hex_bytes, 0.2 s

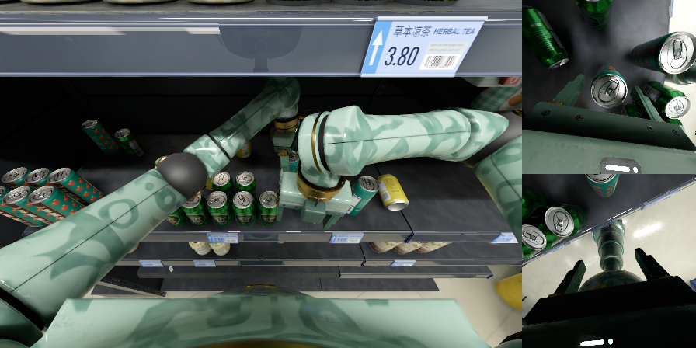R 90 348 166, 0 100 0, 98 0 -19, 89. L 92 393 391, 20 98 -7, -34 0 -94, 83. Base. Head 0 50. Camera 525, 0 77 64, 100 0 0

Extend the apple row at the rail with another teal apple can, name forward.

8008008008008008003037E78008738008008003ED800800800800800
